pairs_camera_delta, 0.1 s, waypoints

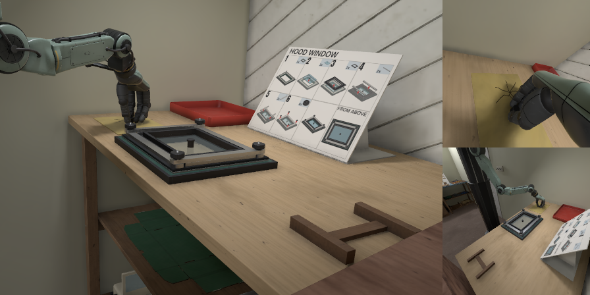R -288 -95 1298, -5 96 26, 25 -24 94, 9, tips 19 39 149, 27 67 151, 5 67 150, -16 62 146. Base. Camera 283, 5 -96 -26

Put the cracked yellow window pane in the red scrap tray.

position x=+1 y=-19 z=-5 rotation rx=-0.6 ry=-0.1 rz=+0.2 grip=-9 thumb thumb_x=+1 thumb_y=+8 thumb_z=-2 index index_x=+0 index_y=-5 index_z=-1 middle middle_x=+0 middle_y=-1 middle_z=-1 ring ring_x=+0 ring_y=+0 ring_z=+0
